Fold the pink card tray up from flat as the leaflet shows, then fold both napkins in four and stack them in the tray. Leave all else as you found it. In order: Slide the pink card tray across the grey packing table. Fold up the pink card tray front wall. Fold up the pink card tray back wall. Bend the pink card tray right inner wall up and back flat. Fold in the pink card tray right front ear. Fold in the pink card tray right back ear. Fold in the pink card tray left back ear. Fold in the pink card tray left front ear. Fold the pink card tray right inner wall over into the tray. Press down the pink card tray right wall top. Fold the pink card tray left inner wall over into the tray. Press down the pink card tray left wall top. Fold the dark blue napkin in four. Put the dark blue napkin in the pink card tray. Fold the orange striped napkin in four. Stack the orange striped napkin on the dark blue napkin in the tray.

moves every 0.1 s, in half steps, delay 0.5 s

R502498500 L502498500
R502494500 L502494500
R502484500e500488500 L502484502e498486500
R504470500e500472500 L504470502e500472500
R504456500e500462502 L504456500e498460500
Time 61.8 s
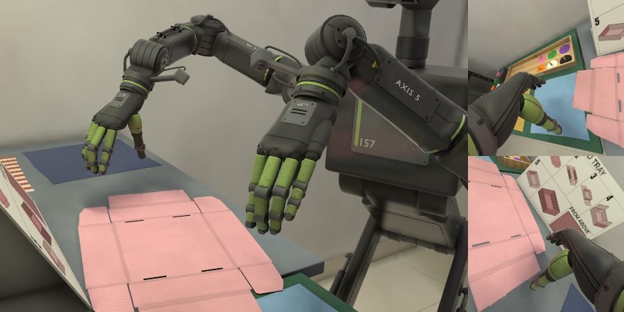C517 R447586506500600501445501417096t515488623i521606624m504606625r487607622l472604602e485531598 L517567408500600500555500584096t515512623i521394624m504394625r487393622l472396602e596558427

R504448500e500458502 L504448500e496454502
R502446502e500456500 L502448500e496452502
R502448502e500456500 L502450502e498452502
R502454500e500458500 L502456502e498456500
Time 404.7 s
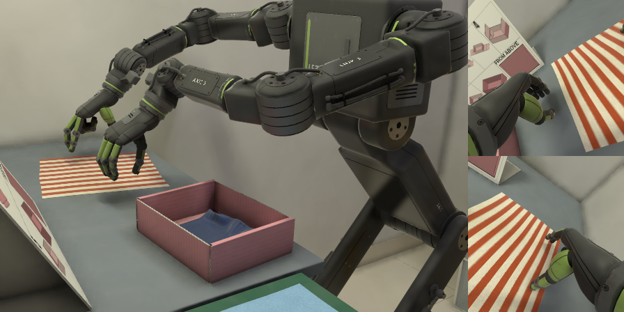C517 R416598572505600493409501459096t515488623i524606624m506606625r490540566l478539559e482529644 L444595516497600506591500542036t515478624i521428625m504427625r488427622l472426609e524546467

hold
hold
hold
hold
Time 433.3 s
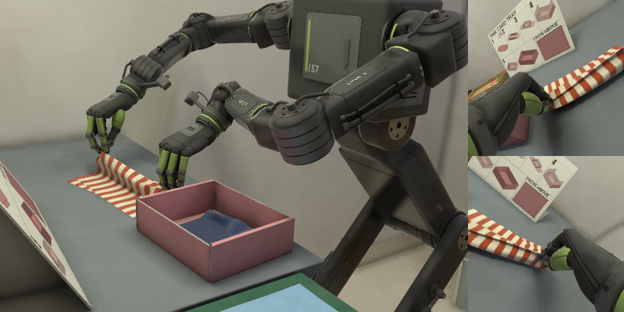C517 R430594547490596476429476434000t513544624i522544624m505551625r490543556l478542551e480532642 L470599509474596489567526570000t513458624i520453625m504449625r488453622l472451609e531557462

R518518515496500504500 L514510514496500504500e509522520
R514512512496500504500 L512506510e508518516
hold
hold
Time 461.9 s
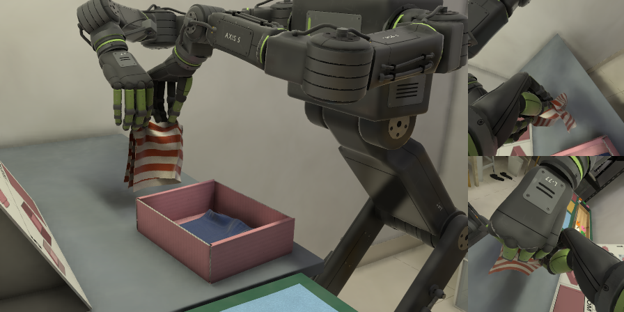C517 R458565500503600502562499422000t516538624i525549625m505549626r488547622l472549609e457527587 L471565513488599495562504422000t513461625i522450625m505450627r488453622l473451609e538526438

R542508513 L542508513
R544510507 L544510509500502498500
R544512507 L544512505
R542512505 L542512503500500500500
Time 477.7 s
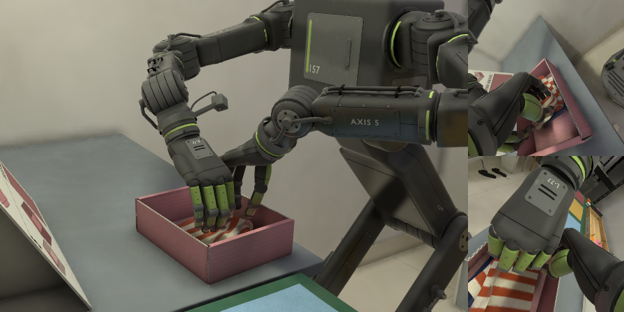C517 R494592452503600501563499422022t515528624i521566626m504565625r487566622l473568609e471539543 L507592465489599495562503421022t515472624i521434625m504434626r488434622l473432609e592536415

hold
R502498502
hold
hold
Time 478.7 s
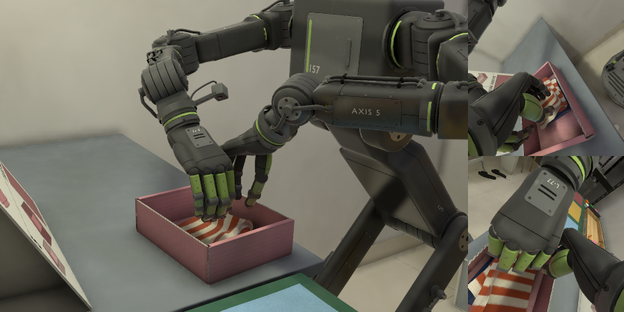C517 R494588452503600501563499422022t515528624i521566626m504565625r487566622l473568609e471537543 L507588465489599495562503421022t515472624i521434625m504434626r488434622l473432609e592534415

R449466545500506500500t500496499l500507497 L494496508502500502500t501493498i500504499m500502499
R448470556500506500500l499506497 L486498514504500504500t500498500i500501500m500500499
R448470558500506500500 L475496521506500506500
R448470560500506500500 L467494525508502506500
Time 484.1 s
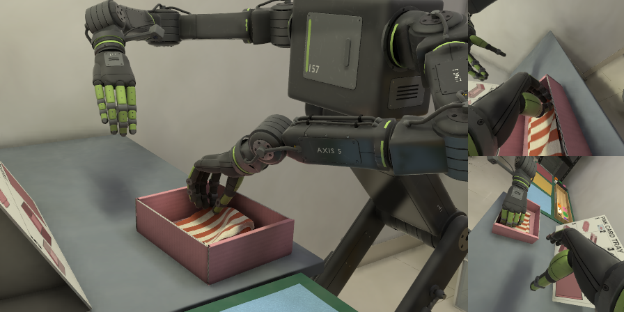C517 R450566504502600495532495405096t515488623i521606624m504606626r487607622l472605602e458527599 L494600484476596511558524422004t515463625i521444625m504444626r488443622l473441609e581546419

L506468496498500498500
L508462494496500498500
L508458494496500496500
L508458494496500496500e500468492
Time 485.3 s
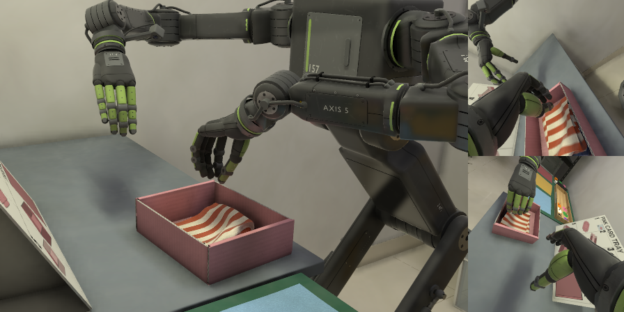C517 R450566504502600495532495405096t515488623i521606624m504606626r487607622l472605602e458527599 L497583481479597508559519422004t515463625i521444625m504444626r488443622l473441609e582536417

L514514484492498496500r500490500l500491500
L515520478492498494500r500493500l500494500
L517522475492498492500
L517524477492498494500
L514524484492500496500l500499500
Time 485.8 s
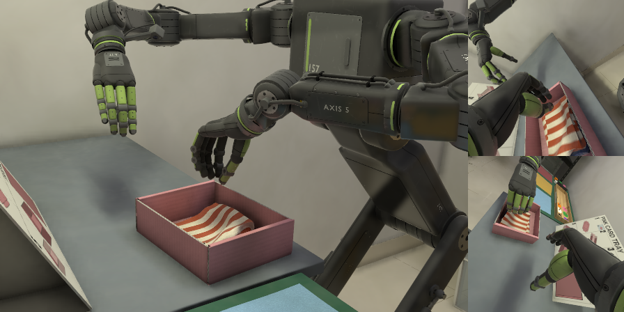C517 R450566504502600495532495405096t515488623i521606624m504606626r487607622l472605602e458527599 L497583480480598507559518422009t515465625i521441625m504441626r487440622l473438609e582536417

L512526490494500496500
L508526492496498496500
L508526492496498496500
L508522494
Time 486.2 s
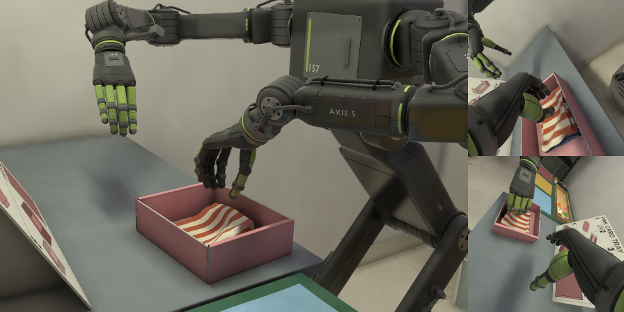C517 R450566504502600495532495405096t515488623i521606624m504606626r487607622l472605602e458527600 L500588475484599501561510422028t515475625i521432626m504432626r487431622l472430609e584536416

L506520498498500498500
L502518500
L500516502
L502514502
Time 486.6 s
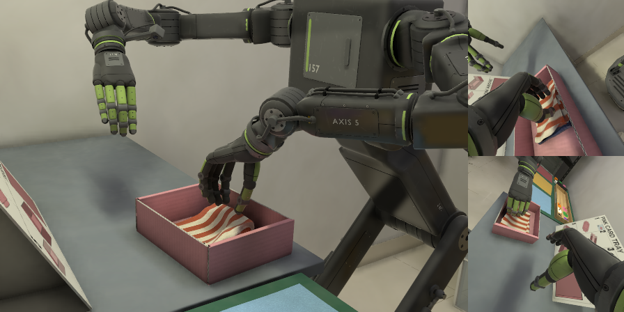C517 R450566504502600495532495405096t515488623i521606624m504606626r487607622l472605602e458527600 L502594472487599497562505422028t515475625i521432626m504432626r487431622l472429609e586537416

L502516500
L502516500
L502516502
L502512502
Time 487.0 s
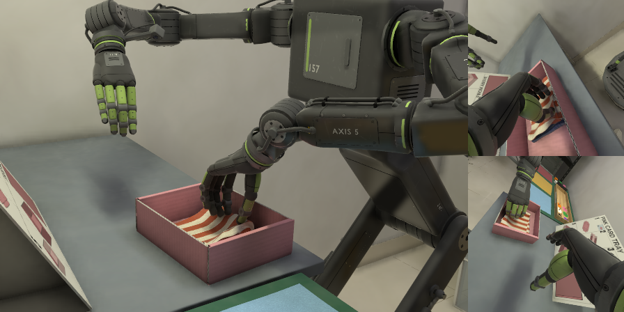C517 R450566504502600495532495405096t515488623i521606624m504606626r487607622l472605602e458527599 L503599472489599495562503422028t515475625i521432626m504432626r487431622l472429609e586539417

L502508500
L502506500t500500499
Lt500501499
R502498500
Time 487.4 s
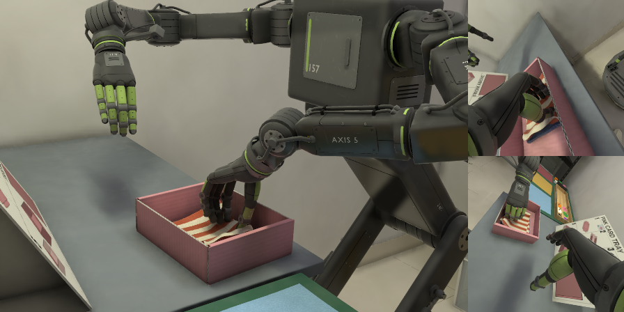C517 R450566504502600495532495405096t515488623i521606624m504606626r487607622l472605602e458527599 L503603472489599495562503422028t515475625i521432625m504432626r487431622l472429609e586541417

hold
hold
hold
Lt500502501i500499500
hold
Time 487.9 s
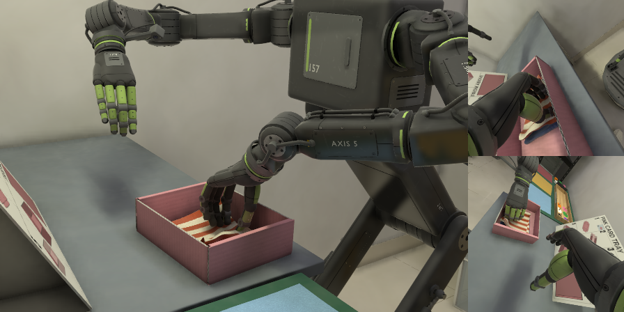C517 R450566504502600495532495405096t515488623i521606624m504606626r487607622l472605602e458527599 L503604472488599495562504422027t515474624i521432625m504432626r487431622l472429609e585542417

L502500500
L502496500
L502490500t501502501
L502482500
L502476502
L502476502t500499500e498484496
L502476502
L502474500
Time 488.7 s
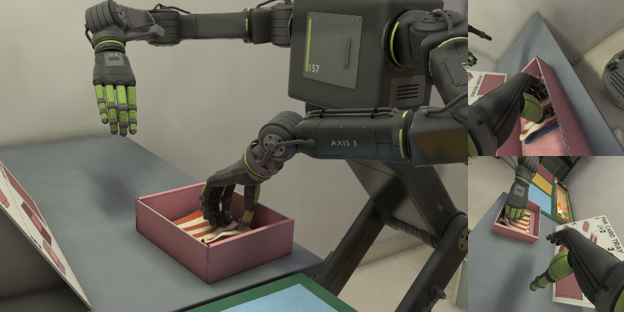C517 R450566504502600495532495405096t515488623i521606624m504606626r487607622l472605602e458527599 L503603472489599495562503422028t515475624i521432625m504432626r487431622l472429609e585541417

L502468500
L504462498
L506458498
L506454498
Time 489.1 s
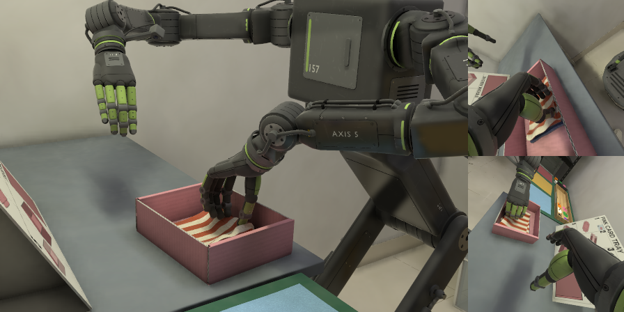C517 R450566504502600495532495405096t515488623i521606624m504606626r487607622l472605602e458527599 L503599472489599495562503422029t515476625i521431625m504432626r487431622l472429609e586539417

L504458498
L502466498
L504480498
L502490500
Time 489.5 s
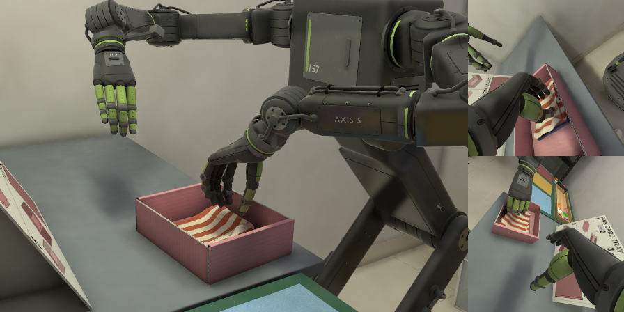C517 R450566504502600495532495405096t515488623i521606624m504606626r487607622l472605602e458527599 L504592471489599495562504422029t515475625i521431625m504432626r487431622l472429609e586536416

hold
hold
hold
L506492498t500509499i500490500m500490499r500490500l500491500
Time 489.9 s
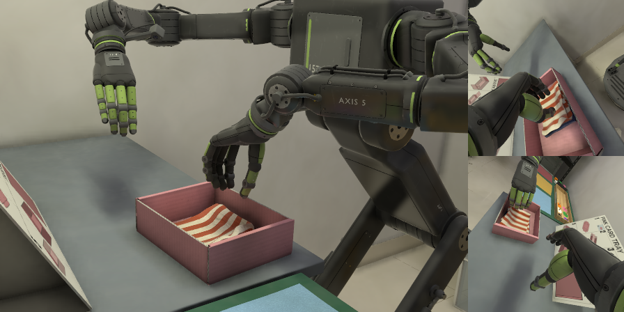C517 R450566504502600495532495405096t515488623i521606624m504606626r487607622l472605602e458527599 L504584471489599495562504422029t515475625i521431625m504432626r487431622l472429609e587533415

L510482494500498500500t500521499i500478500m500478499r500478500l500482500
L512472488500494498500t500531500i500470500m500469500r500474501l500475496
L514466486502494498500t500528499i500474499m500473500r500474500l500479494
L516462484502494498500i500485498r500483499
L518464483502492498500l500493497
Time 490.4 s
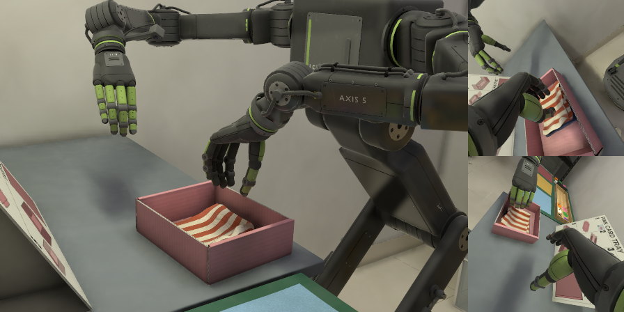C517 R450566504502600495532495405096t515488623i521606624m504606626r487607622l472605602e458527599 L504584471489599495562504422029t515476625i521431625m504431626r487431622l472429609e588533415

L517466481502492498500l500496498
L519468479502492498500
L521474473502490498500
L523482467502486498500
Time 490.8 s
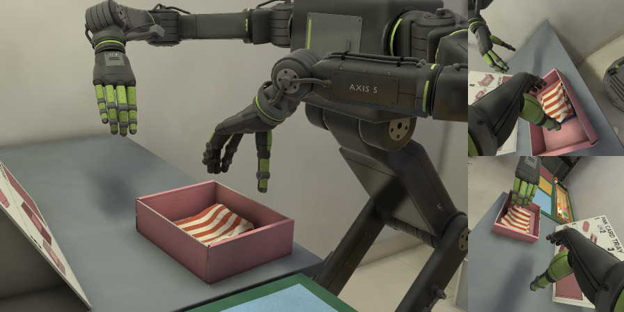C517 R450566504502600495532495405096t515488623i521606624m504606626r487607622l472605602e458527599 L507578468490599496565504424096t515509624i521397625m504397626r487399623l472401605e591530415

L525486465504486498500
L525486465504486498500
L525484463504486498500
L525484463502486498500
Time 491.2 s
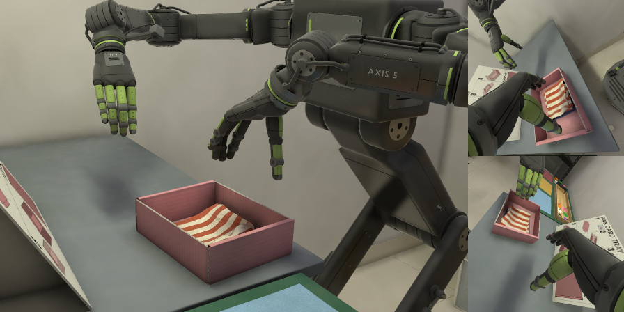C517 R450566504502600495532495405096t515488623i521606624m504606626r487607622l472605602e458527599 L511571463491600497570504428096t515512623i521394624m504394625r487394622l472396602e597527415

L525484465502488498500
L525484465502488498500
L525484463502486500500
L525486463504486500500
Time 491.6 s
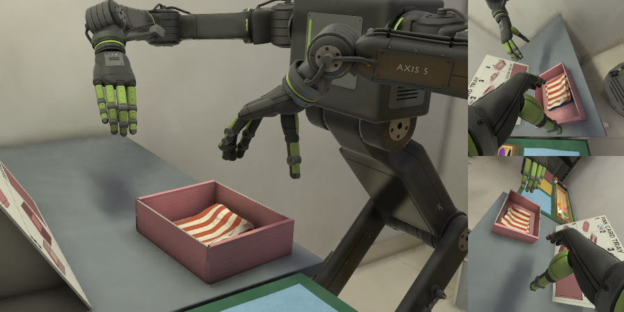C517 R450566504502600495532495405096t515488623i521606624m504606626r487607622l472605602e458527599 L516568455493600499577504436096t515512623i521394624m504394625r487394622l472396602e606526415

L525486465504486498500
L525484467502486498500
L519486473502490498500
L513490482502494498500
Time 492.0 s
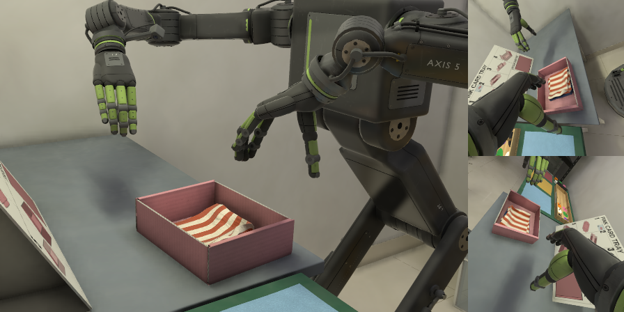C517 R450566504502600495532495405096t515488623i521606624m504606626r487607622l472605602e458527599 L521565447494600500583505444096t515512623i521394624m504394625r487394622l472396602e615524417

L508494492500496500500
hold
L500498502
hold
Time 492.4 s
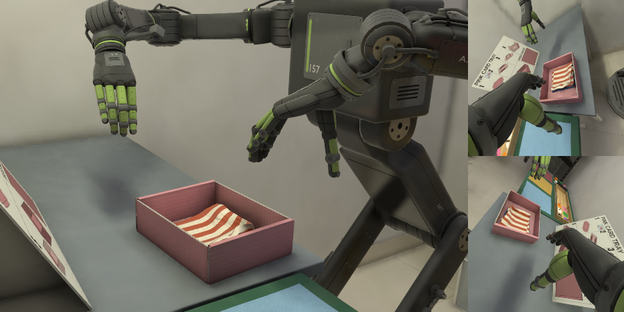C517 R450566503502600495532495405096t515488623i521606624m504606626r487607622l472605602e458527599 L527562440495600502588505453096t515512623i521394624m504394625r487394622l472396602e623523419

hold
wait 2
L500498504
hold
hold
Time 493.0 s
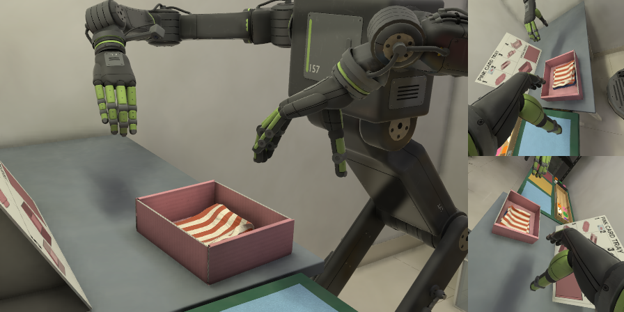C517 R450566503502600495532495405096t515488623i521606624m504606626r487607622l472605602e458527599 L528561438495600502589505456096t515512623i521394624m504394625r487394622l472396602e625523420

hold
hold
hold
hold
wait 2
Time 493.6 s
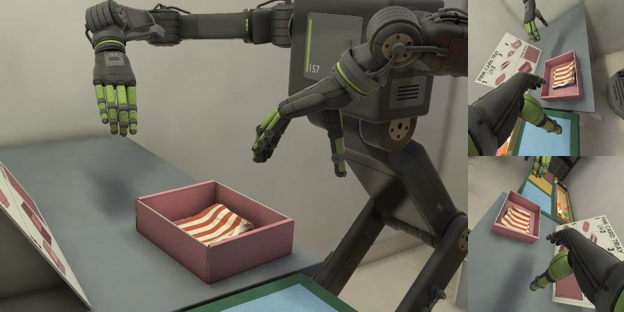C517 R450566503502600495532495405096t515488623i521606624m504606626r487607622l472605602e458527599 L528561438495600502589505456096t515512623i521394624m504394625r487394622l472396602e625523420

hold
hold
hold
hold
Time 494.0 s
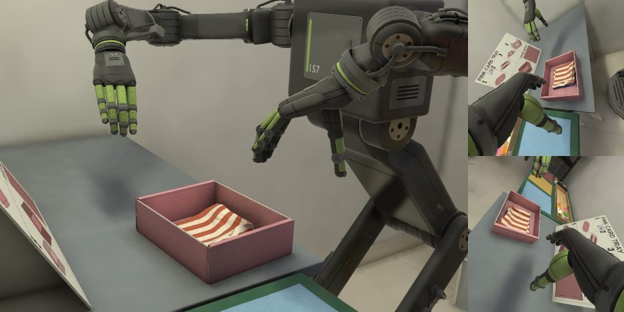C517 R450566504502600495532495405096t515488623i521606624m504606626r487607622l472605602e458527599 L528561438495600502589505456096t515512623i521394624m504394625r487394622l472396602e625523420

hold
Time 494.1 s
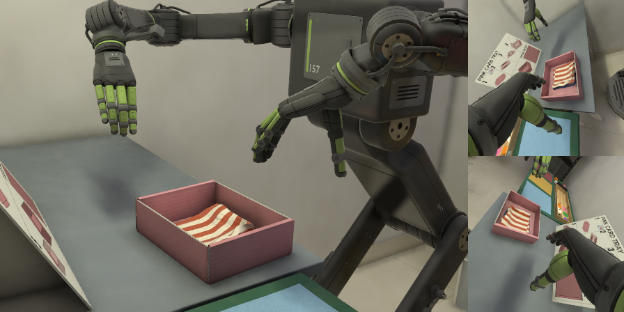C517 R450566504502600495532495405096t515488623i521606624m504606626r487607622l472605602e458527599 L528561438495600502589505456096t515512623i521394624m504394625r487394622l472396602e625523420

hold
hold
hold
hold
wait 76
done
